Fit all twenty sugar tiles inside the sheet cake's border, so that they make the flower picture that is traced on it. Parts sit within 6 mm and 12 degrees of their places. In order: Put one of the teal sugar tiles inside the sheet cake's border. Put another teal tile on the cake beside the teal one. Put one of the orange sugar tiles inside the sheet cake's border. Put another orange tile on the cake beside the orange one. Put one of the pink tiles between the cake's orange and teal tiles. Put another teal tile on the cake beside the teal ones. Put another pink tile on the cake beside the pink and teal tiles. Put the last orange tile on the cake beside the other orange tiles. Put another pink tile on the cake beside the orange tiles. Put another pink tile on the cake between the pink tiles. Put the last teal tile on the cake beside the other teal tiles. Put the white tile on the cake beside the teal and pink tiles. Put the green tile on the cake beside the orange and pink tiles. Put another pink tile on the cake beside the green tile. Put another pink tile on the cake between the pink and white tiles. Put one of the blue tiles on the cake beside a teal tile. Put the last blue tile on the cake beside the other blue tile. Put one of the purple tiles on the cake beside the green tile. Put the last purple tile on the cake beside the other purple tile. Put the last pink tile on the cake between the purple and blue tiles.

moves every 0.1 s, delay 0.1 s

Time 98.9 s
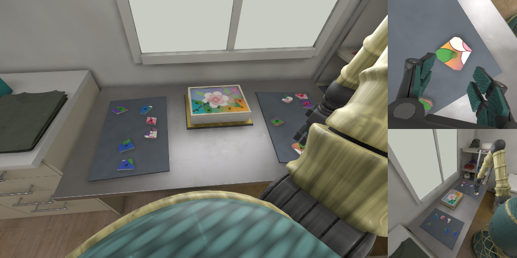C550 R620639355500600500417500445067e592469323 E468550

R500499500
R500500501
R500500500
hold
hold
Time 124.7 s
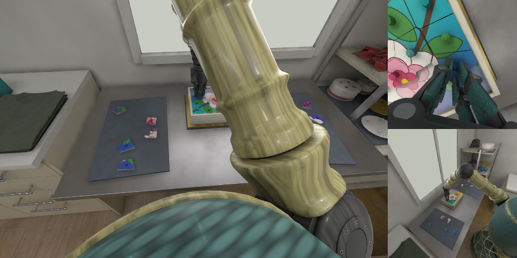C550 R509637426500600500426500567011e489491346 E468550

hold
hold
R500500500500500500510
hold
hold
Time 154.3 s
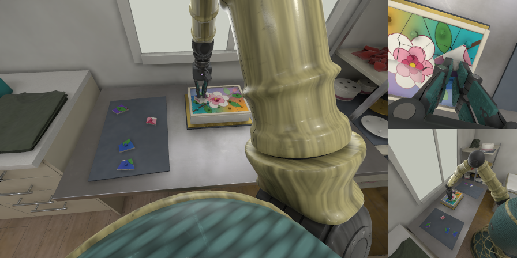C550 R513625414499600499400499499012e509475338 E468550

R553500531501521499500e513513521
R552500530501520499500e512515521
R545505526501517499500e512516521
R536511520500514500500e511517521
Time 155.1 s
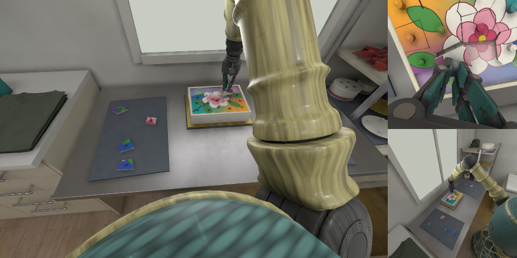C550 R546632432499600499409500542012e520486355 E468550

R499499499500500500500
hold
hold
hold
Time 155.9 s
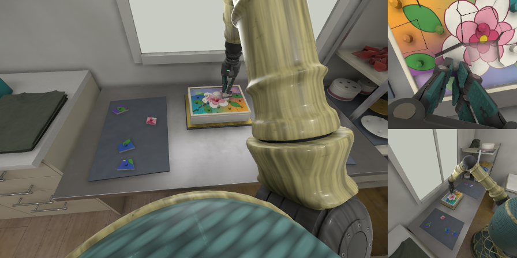C550 R546633432500600500409500542012e519487356 E468550

R500499500
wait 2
R501500499
R501502499
R501505500
R500507500
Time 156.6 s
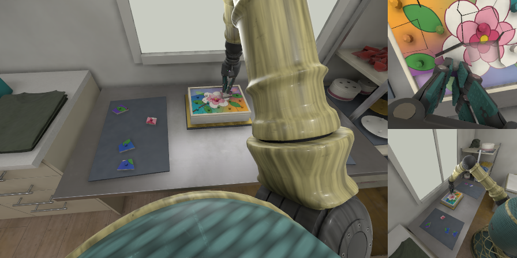C550 R546633432500600500409500542012e520487356 E468550

R500505497
R500503495
R500502496
R499502498
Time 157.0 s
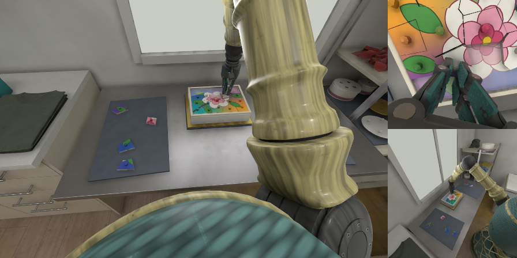C550 R546636432500600500409500542012e520488357 E468550

R500502499
R500501500
R500499500500500500497
hold
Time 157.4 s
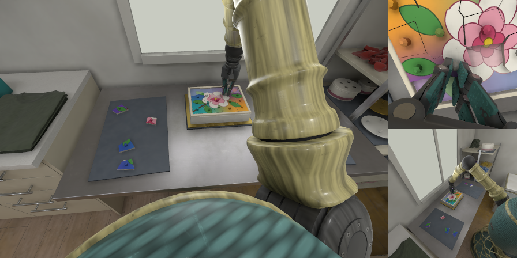C550 R546637431500600500409500542012e520488357 E468550

hold
R500500499
hold
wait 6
R500500500500500500510
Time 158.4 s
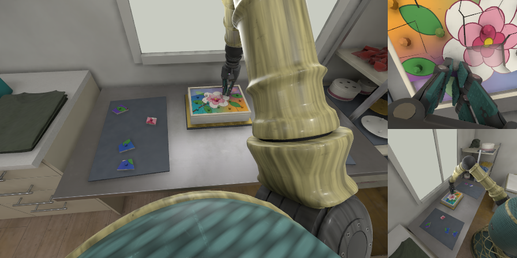C550 R546637431500600500409500542011e520488357 E468550

hold
hold
hold
R499492499
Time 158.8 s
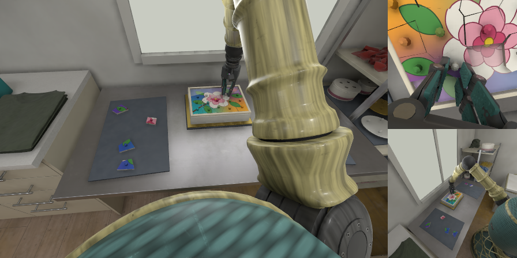C550 R546637431500600500409500542022e521489357 E468550

R499480499
R490472496500499500500
R475472492500497500500
R458481487500495500513
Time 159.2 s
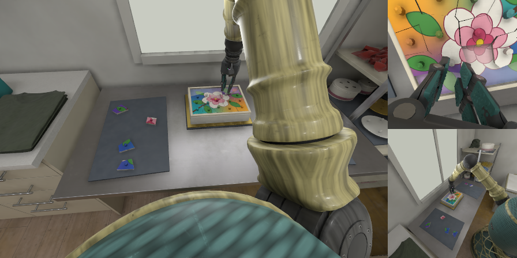C550 R543629430500600500409500542022e519485353 E468550

R444491484500494500500
R438498481500493500522
R437500481500493500500e462498478
R437500480500493500515
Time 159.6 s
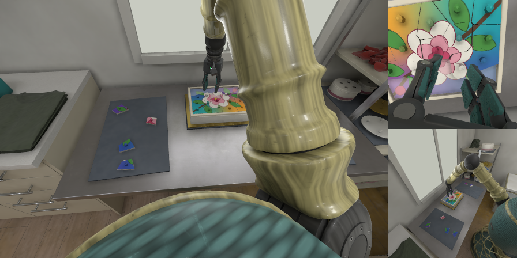C550 R520625423500600500406500533048e507480344 E468550

R436500480500493500500
R437499481499493501508
R436500480499493501500
R436500480500493501500
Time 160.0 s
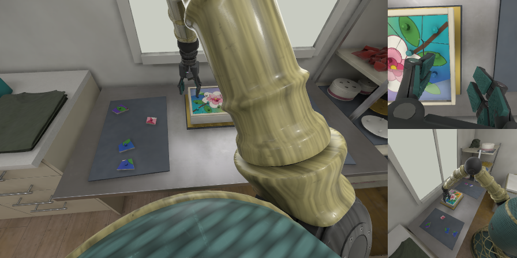C550 R493625415500600500403500523068e491480334 E468550

R436499480500493501500e468504477
R436499480500493501500e472505479
R436500481500493500500e485502487
R442508483500493500500e496502500
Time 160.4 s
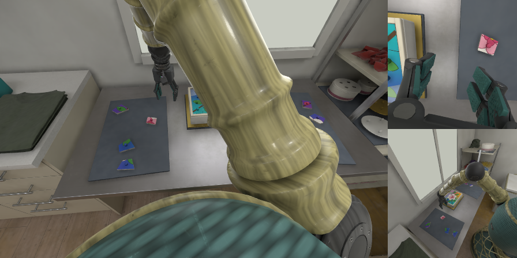C550 R466625407501600500401501513068e478481325 E468550

R450520485500494501500e492510506
R465530489499496501500
R480532494
R494523498
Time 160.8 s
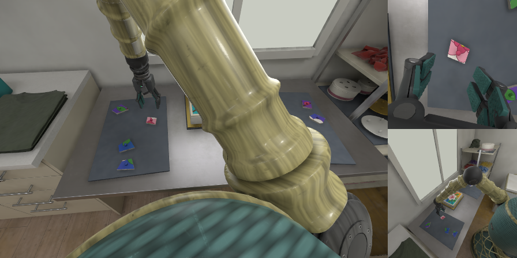C550 R447634401501600499400501505068e472486325 E468550

R500511499
hold
R501499500
hold
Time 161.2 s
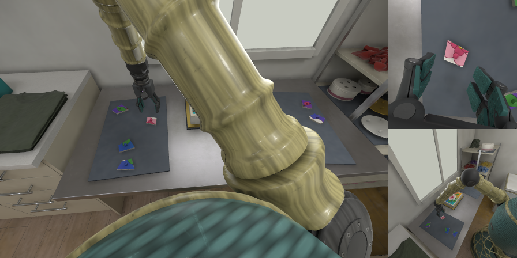C550 R446638401500600499400500505068e471489328 E468550

hold
hold
hold
R500500500
hold
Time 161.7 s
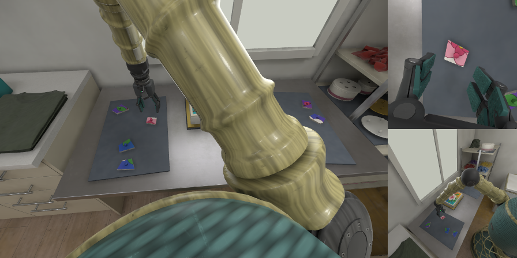C550 R447638401500600499400500505068e471489328 E468550

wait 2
R499507498500500500463
R499515496
R498523495
R498526496
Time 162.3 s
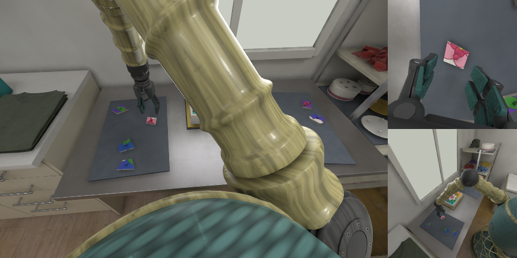C550 R446641400500600499400500505049e470491329 E468550

R499523498
R500516499
R500508500
hold
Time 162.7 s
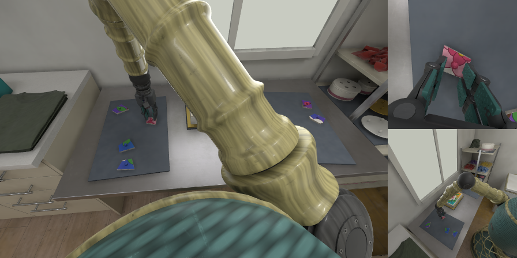C550 R446651399500600499400500505031e468496333 E468550

hold
R500499500500500500479
hold
hold
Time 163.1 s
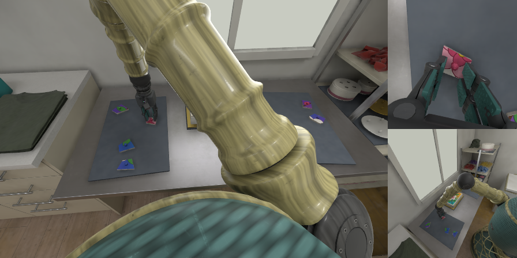C550 R446652399500600499400500505026e468497334 E468550

hold
hold
R500500499500500500497
hold
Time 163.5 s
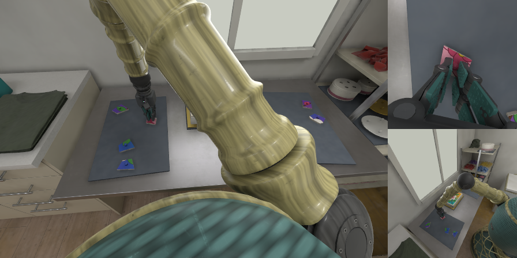C550 R446652399500600499400500505011e468497334 E468550

hold
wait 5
R499487500
R500473500
R504456501
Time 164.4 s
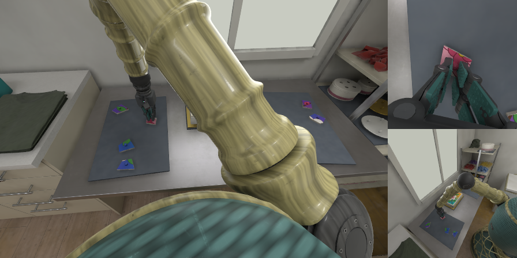C550 R446651399500600499400500505011e469496332 E468550

R510446503500499500500
R525450510500498500500
R541463516500497500500e530475498
R552480520500497500500e534483510
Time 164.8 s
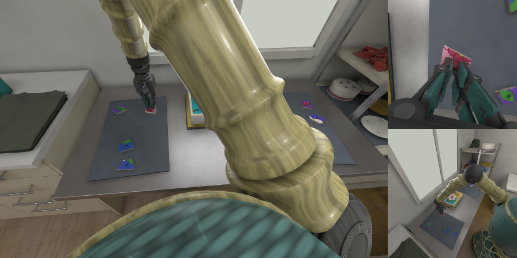C550 R451630401500600500400500504011e476483326 E468550

R557492522500496500500e536490519
R559499522500496500500
R560500523500496500500
R561500522500496499500
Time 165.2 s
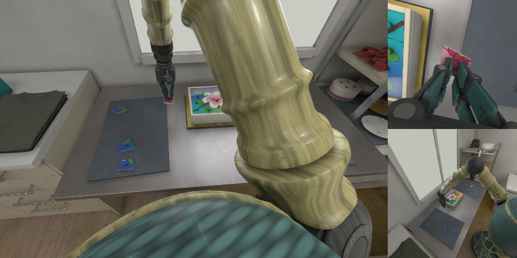C550 R474625410499600500400499498011e492478332 E468550

R561500522500496499500
R559499522500496499500
R559499522500496499500
R559500522500496499500
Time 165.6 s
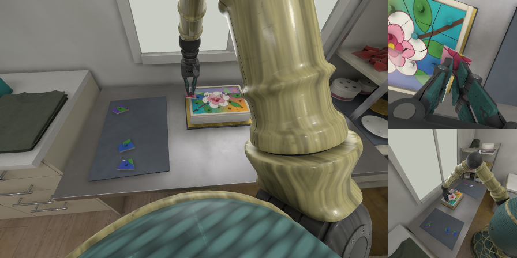C550 R500625419499600500400499492011e510477341 E468550

R558501522500496500500
R551505519500497500500
R541510515501498499500
R523517509501498499500
